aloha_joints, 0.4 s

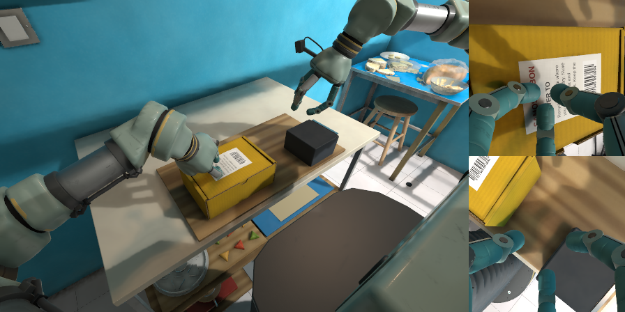R joints 114 64 -96 121 -100 85 -63, 454 -232 200, 27 35 -90, 16 -94 -32, 43, tips 0 -32 147, 25 14 147, -24 14 147. L joints 83 39 -78 122 -127 79 2, 479 39 109, 29 -50 -82, 41 -71 57, 12, tips 0 13 146, 12 -9 147, -12 -9 147. Torso joints 289. Base. Camera 110 213 503, 62 -40 -67, -56 -83 -3
[1.447, 0.685, -1.370, 2.134, -2.224, 1.371, 0.037, 0.09, 0.000, 0.013, 0.146, 0.012, -0.009, 0.147, -0.012, -0.009, 0.147, 1.982, 1.108, -1.667, 2.103, -1.752, 1.490, -1.104, 0.30, 0.000, -0.032, 0.147, 0.025, 0.014, 0.147, -0.024, 0.014, 0.147, 0.289, 0.000, 0.000, 0.000]

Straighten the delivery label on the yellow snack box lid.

[1.485, 0.529, -1.379, 2.080, -2.274, 1.421, 0.125, 0.08, 0.000, 0.013, 0.146, 0.012, -0.008, 0.147, -0.012, -0.008, 0.147, 1.983, 1.109, -1.667, 2.105, -1.752, 1.490, -1.104, 0.38, 0.000, -0.035, 0.147, 0.031, 0.018, 0.147, -0.030, 0.018, 0.146, 0.289, 0.000, 0.000, 0.000]
